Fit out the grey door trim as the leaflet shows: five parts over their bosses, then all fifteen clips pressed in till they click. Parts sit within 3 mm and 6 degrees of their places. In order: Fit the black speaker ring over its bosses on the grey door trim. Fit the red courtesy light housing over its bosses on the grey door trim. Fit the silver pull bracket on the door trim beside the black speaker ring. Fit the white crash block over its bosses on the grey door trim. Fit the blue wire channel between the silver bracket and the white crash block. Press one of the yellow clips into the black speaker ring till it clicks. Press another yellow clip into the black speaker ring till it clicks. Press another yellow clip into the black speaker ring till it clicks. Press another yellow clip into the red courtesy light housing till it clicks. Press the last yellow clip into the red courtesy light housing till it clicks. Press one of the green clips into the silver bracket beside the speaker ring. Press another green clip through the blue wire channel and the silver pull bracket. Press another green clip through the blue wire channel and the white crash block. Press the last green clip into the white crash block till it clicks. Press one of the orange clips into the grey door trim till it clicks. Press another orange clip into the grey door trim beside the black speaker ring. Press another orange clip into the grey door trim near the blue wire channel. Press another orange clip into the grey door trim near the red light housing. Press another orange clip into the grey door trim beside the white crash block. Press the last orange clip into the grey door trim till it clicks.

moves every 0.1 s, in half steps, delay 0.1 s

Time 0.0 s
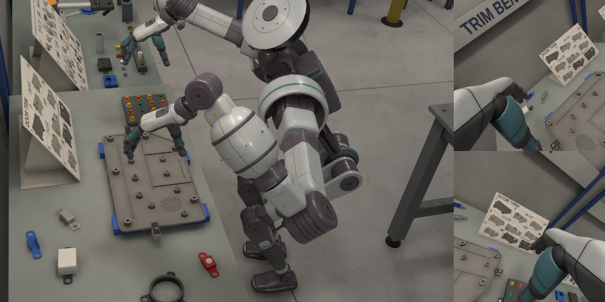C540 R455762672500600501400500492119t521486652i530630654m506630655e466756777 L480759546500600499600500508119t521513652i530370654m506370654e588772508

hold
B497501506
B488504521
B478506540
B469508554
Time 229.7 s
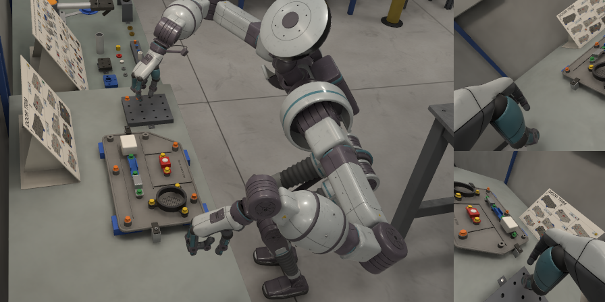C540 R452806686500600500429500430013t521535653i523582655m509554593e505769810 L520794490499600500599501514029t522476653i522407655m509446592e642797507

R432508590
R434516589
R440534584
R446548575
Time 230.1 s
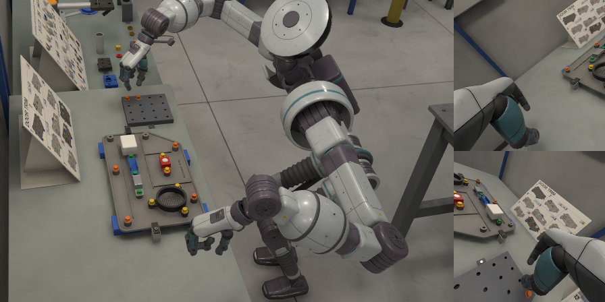C540 R436809706500600500429500430013t521535653i523582655m509554593e516772819 L520794490499600500599501514029t522476653i522407655m509446592e643796507

R460560554
R473562535
R487554517
R496540505e506504505
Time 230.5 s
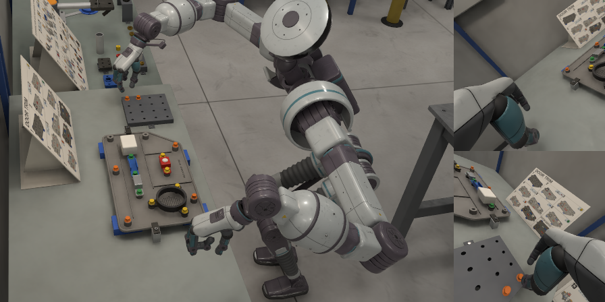C540 R430820714500600500429500430013t521535653i523582655m509554593e519775821 L520794490499600500599501514029t522476653i522407655m509446592e643796507

R500526500
R502512499
R500504500
hold
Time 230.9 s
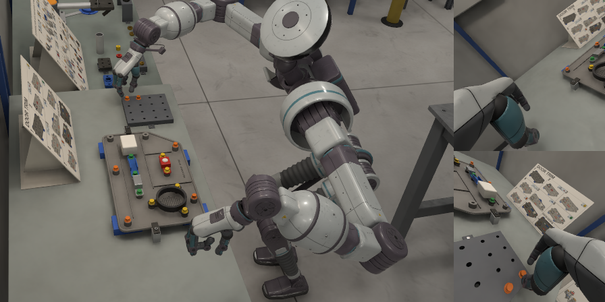C540 R430825715499600500429500430013t521535653i523582655m509554593e519776822 L520794490499600500599501514029t522476653i522407655m509446592e642796507

R500500500
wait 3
R500514500t500502501i501495500e500514500 Le496510498
R503528500t500504501i501494500e501516502
R503532500t500504500i501493500
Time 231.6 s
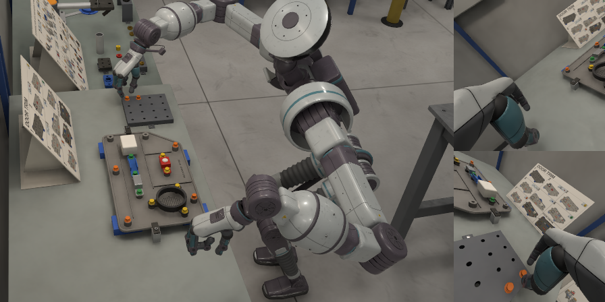C540 R430827715499600500429500430011t521535653i523580655m509554593e519777822 L520794490499600500599501514029t522476653i522407655m509446592e642797507

R500520500t500506500i500494500
Rt500506500i500494500
R500504500t500505500i501494500
Rt500502499i501496499
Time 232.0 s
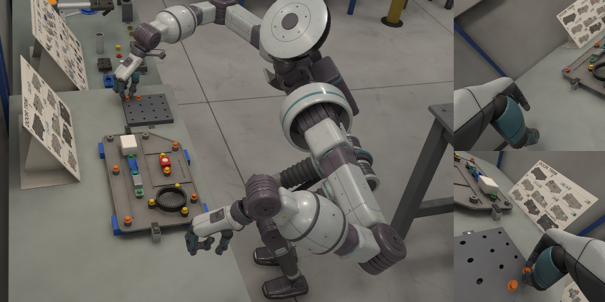C540 R430830715499600500429500430003t521541654i524574656m509554593e520779822 L520794490499600500599501514029t522476653i522408655m509446592e642797507

Rt500505498i501493497m500500498
Rt501507498i501492497m500499496
Rt501508498
Rt501509498i501492498m500500496
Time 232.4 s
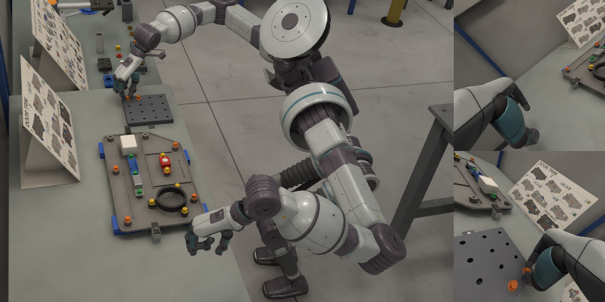C540 R430830715499600500429499430002t521541653i524572655m509553590e520779822 L520794490499600500599501514029t522476653i522408655m509446592e642798507

R500502500m500500496
R500498500t501508498m500500496
R500492500m500500496
R500474500
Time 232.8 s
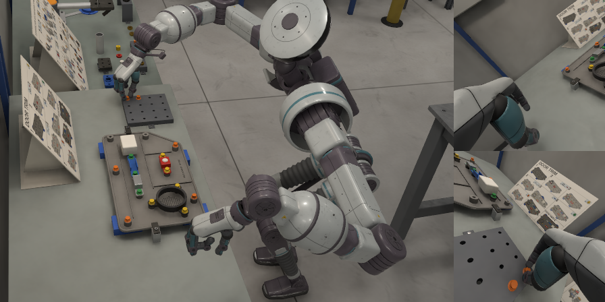C540 R430830715499600500429500430001t521541653i524572655m509553585e520779822 L520794490499600500599501514029t522476653i522408655m509446592e642798507

R499456498m500500496
R498434491t501507498i501493498
R499422478t501505499i501495499m500501498
R497418452t501504499m500501501e464470474
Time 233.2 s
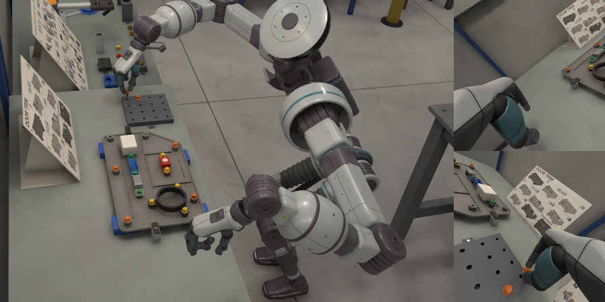C540 R430820714499600500429499430001t521541653i524572655m509554581e519777822 L520794490499600500599501514029t522476653i522408655m509446592e642798507

R495426429m500501503
R494442408
R494460398
R494480390e428484429
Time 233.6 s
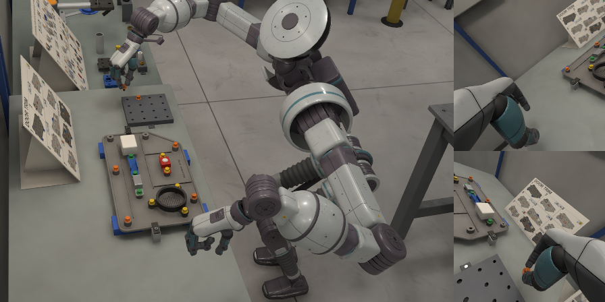C540 R429806698500600500429500430002t522541654i524572656m509555583e509772814 L520794490499600500599501514029t522476653i522408655m509446592e642797507

R494494390m500500501e430486425
R495502389e433490423
R494508388e435496419
R493504386e441494419
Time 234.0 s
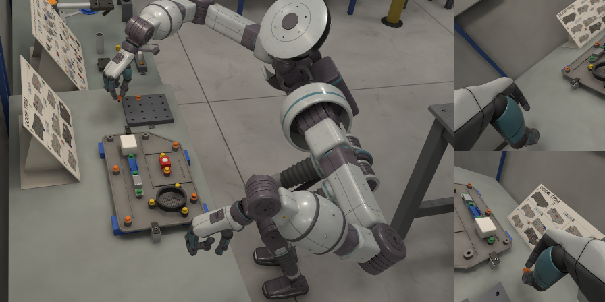C540 R428805676500600501429501430002t522541654i524572656m509555584e494769799 L520794490500600500599500514029t522476653i522408655m509446592e642798507

R495508389t501506498e443496413
R495508392i501494498m500500499e449496414
R495512399t501507498i501493498
R496526421t501508498m500500497
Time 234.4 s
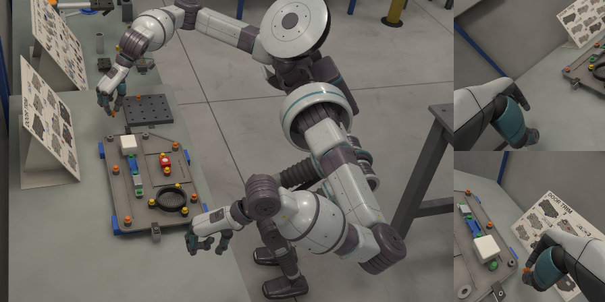C540 R427806653500600501429501430002t522541653i524572656m509555584e482768781 L520794490499600500599500514029t522476653i522408655m509446592e642797507

R499538444i501492497m500500497
R499542471m500501497
R500538490t501507499i501493498m500501498
R500524500t501505499i501496499m501500500
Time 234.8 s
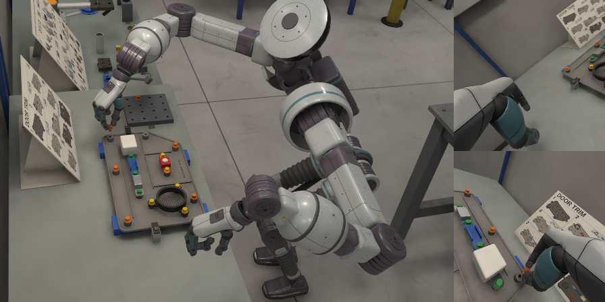C540 R426813643500600501429501430002t522541653i524571655m509556581e477771771 L520794490499600500599501514029t522476653i522408655m509446592e642797507

R501512502m500499502
Rm500499503
Rm500499503
hold
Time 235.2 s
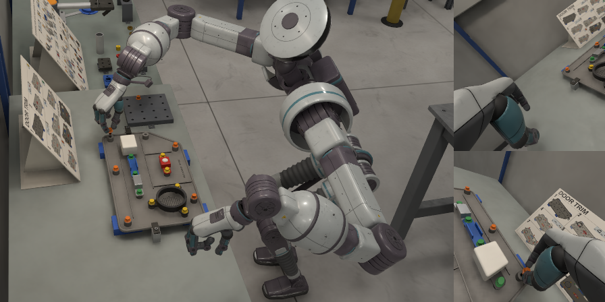C540 R426816643499600501429500430002t522541653i525572655m509555583e477773771 L520794490499600500599501514029t522476653i522408655m509446592e642797507

hold
R500506503
R500512503t501504499m500500501e502500506
R500514503
R500512500
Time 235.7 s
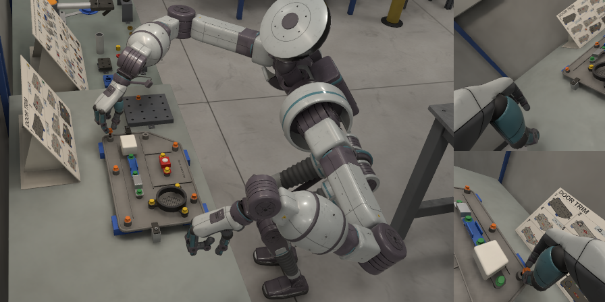C540 R426817643499600501429500430002t522541653i525572655m509554584e477773771 L520794490499600500599501514029t522476653i522408655m509446592e642797507

R500516500
R500520500
R500518500
R500514500
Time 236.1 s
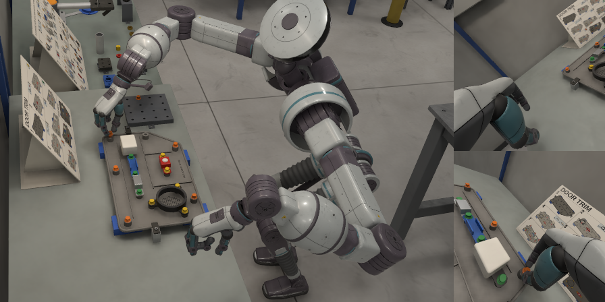C540 R426820643499600501429500430002t522541654i525572655m509554585e477775772 L520794490499600500599501514029t522476653i522408655m509446592e642798507

R500508500
hold
hold
R501506502t500508498i501491497
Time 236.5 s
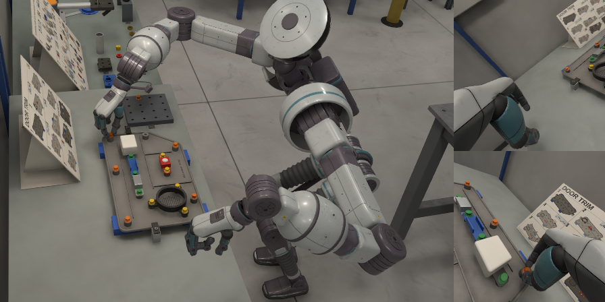C540 R426822643499600501429500430002t523541653i525572655m509554585e478776772 L520794490499600500599501514029t522476653i522408655m509446592e642798507

R501512502t501514496i502485495m500501499
R500522500t502521493i503479492m500501497
R500530500t502522492i504477491m500500497
R500530503t502523492i504476491m500500496
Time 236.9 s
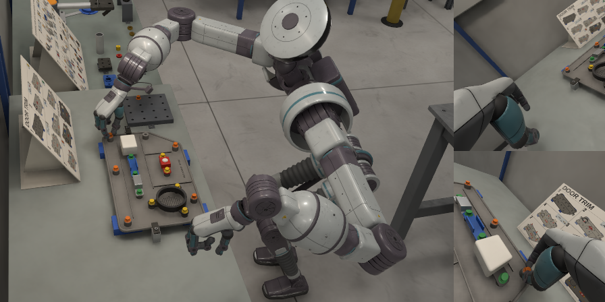C540 R426823643499600500429499430000t522543653i524571655m509555583e478776772 L521794490499600500599501514029t522476653i522408655m509446592e642797507

R500526503m500501497
R498510501
R497496502e499488498
R497490502
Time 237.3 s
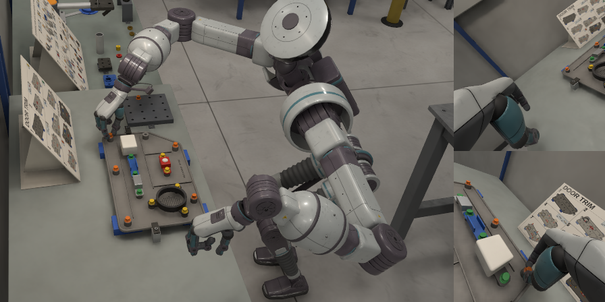C540 R426823643499600500429499430000t521543653i524571655m509556579e478777772 L521794490499600500599501514029t522476653i522408655m509446592e642798507

R498486504
hold
R498488504500500500500
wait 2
Rt502517494i503482493m500500499
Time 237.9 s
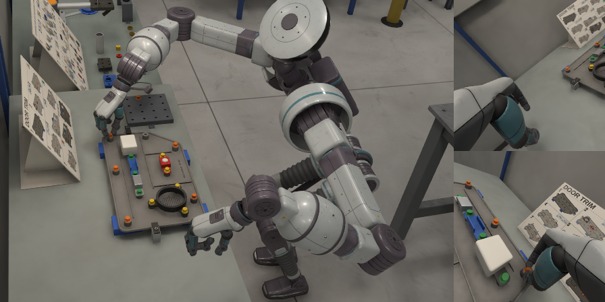C540 R426823643500600501429500430001t521543653i524572655m509556579e477776771 L520794490499600500599501514029t522476653i522408655m509446592e642798507

R498490504t500506498i501494498m500500499
Rt500499500i500501500m500500501
Rm500500501
R498486501t500499500
R500486500t500499500i500499499
R500478500t500497500i500501499
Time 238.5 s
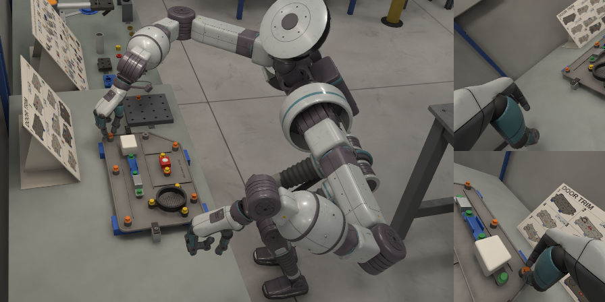C540 R426821643500600501429500430003t521542653i524574656m509556580e478775772 L520794490499600500599501514029t522476653i522408655m509446592e642798507

R500470500t500493500i499507499m500500502
R501454502t501492500i499509500m500498508
R503444510t500495500m499499506e504470509
R507446540m500497506e516468533
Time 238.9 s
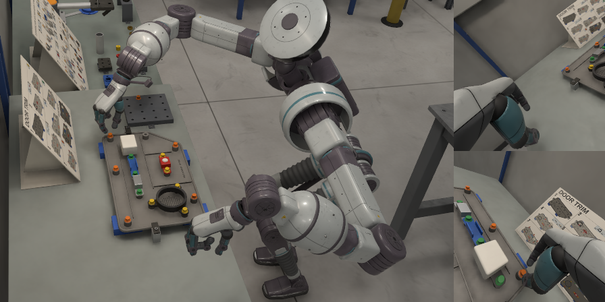C540 R426814644499600501429500430013t521535653i523581655m509554585e478771772 L520794490499600500599501514029t522476653i522408655m509446592e642798507

R513458572m500499505
R517476597
R521490606
R519498607m499501502e557504587
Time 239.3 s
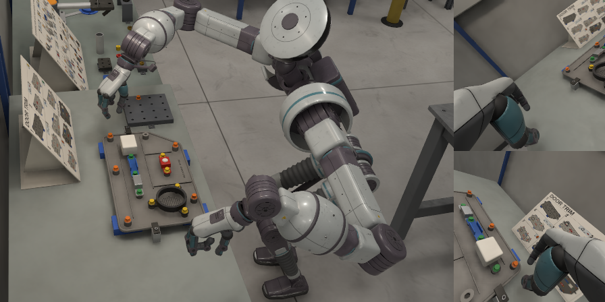C540 R429806656499600501429500430014t521534653i523583655m509553590e483769782 L520794490499600500599501514029t522476653i522408655m509446592e642798507

R521500606e562502588
R521500606m500501502e567504587
R521502606e568504579
R518500606
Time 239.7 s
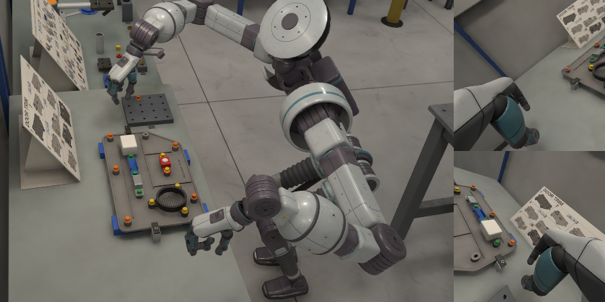C540 R434806680499600500429499430015t521534653i523583655m509554592e499770805 L520794490499600500599501514029t522476653i522408655m509446592e642798507

R519502607
R521514606
R520520602
R518536591
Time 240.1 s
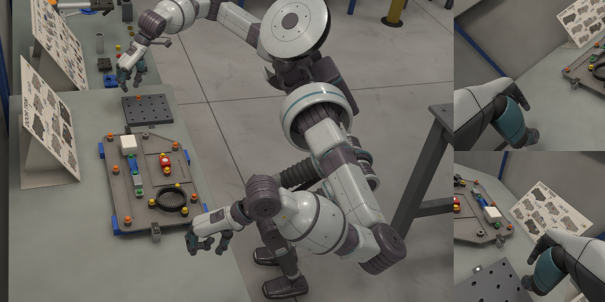C540 R437807700499600500429499430015t521534653i523583655m509554593e512772816 L520794490499600500599501514029t522476653i522408655m509446592e642797507

R514550579e565512544
R510558557e552506534
R507558537
R502548516
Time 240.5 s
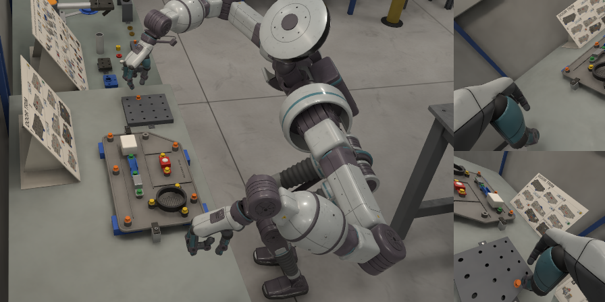C540 R441816716499600500429500430015t521534653i523583655m509554593e526775826 L520794490499600500599501514029t522476653i522408655m509446592e642798507

R501542504
R500524500
R500512500
hold
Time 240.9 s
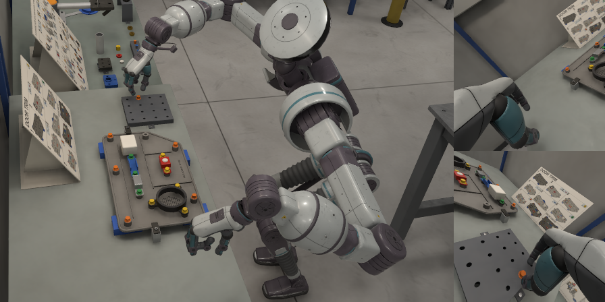C540 R441825718500600500429500430015t521534653i523583655m509554593e528776827 L520794490499600500599501514029t522476653i522408655m509446592e642798507

hold
hold
R502516499t500501500i500498500
R502528499t500504500i500494500
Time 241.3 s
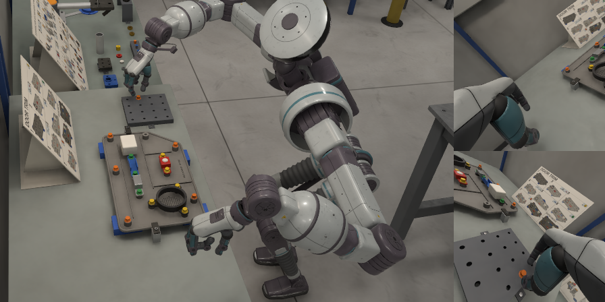C540 R441826718500600500429500430014t521534653i523582655m509554593e528777827 L520794490499600500599501514029t522476653i522408655m509446592e642798507

R501532502
R500522500t500504500i500494500
R500512500t500503500i501494500
Rt500503500i501494500
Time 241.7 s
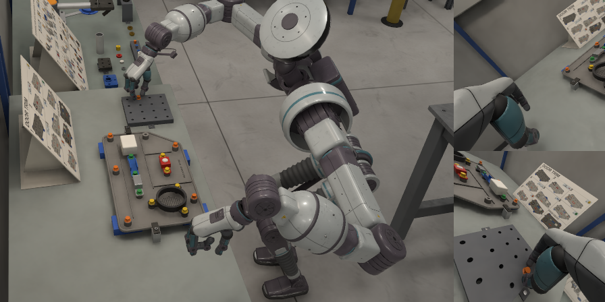C540 R441830718500600500429500430007t521538653i524576655m509554593e528778827 L520794490499600500599501514029t522476653i522408655m509446592e642798507

Rt500503500i501493499
R501504502500500500500t500504500i501493499
Rt500502500i500496499
Rt501505498i501494498m500500497
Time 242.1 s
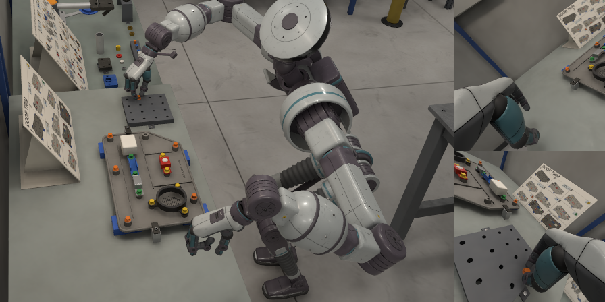C540 R441830718499600500429499430003t521540653i524571656m509554593e528778828 L520794490499600500599501514029t522476653i522408655m509446592e642798507

Rt501506498i501493497m500499496
R500502500t501508498i502491497
R500498500i501492498m500500496
R500492500m500500496
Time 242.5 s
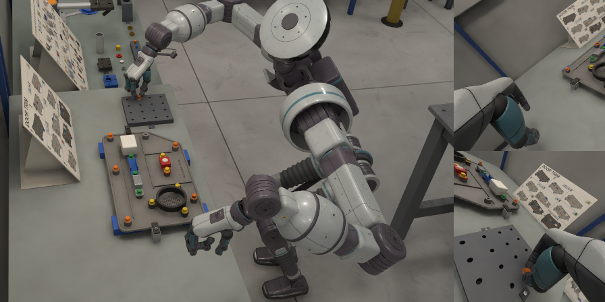C540 R441830718499600500429500430002t521540653i524571655m509554588e528778828 L520794490499600500599501514029t522476653i522408655m509446592e642798507

R500474500m500500496
R502456499m500500496
R503434490
R505422479m500500496
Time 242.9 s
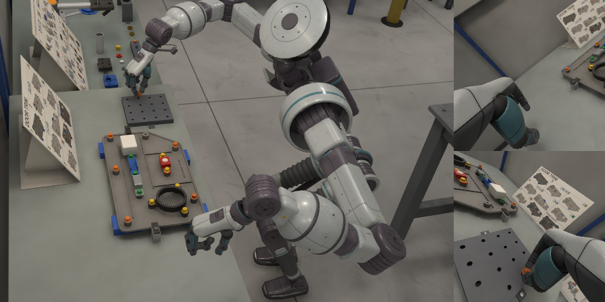C540 R441822718499600500429500430002t521540653i524571655m509554583e528776827 L520794490499600500599501514029t522476653i522408655m509446592e642798507

R511418455e463476477
R516424431m500501497e448474466
R521440410e436476457
R523456399e430478449 Le503494500
